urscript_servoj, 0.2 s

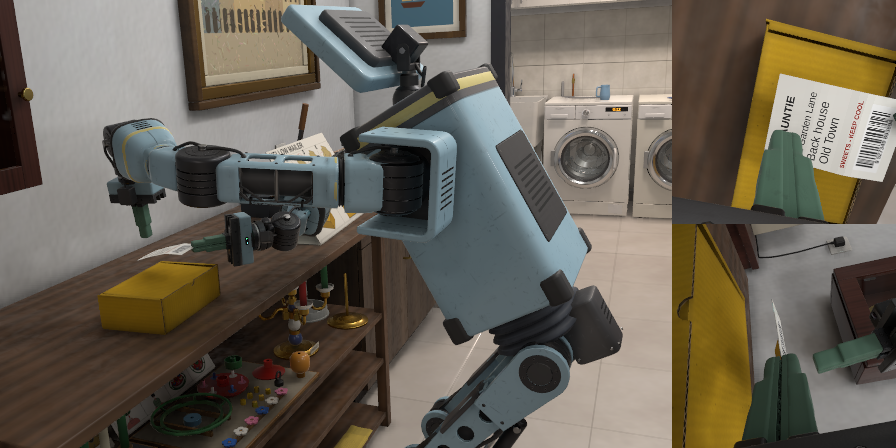R joints 107 10 -106 93 -37 -38 27, 563 176 935, 61 79 1, -3 1 100, 0. L joints 123 26 -84 55 95 -95 -54, 661 224 974, 0 -13 -99, -99 -10 1, 0. Torso joints 377. Base. Camera -361 1370 1344, 43 -87 -25, -90 -43 -5
servoj([1.8655, 0.1669, -1.8463, 1.6253, -0.6402, -0.6715, 0.4632]) # right
rq_move(255) # right
servoj([2.1530, 0.4547, -1.4575, 0.9578, 1.6556, -1.6623, -0.9473]) # left
rq_move(255) # left
set_torso([0.377])
set_base([0.000, 0.000, 0.0000])

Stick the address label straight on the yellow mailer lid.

servoj([1.8282, 0.1041, -1.8440, 1.5231, -0.6844, -0.6544, 0.4965]) # right
servoj([2.1548, 0.4554, -1.4569, 0.9597, 1.6557, -1.6627, -0.9456]) # left
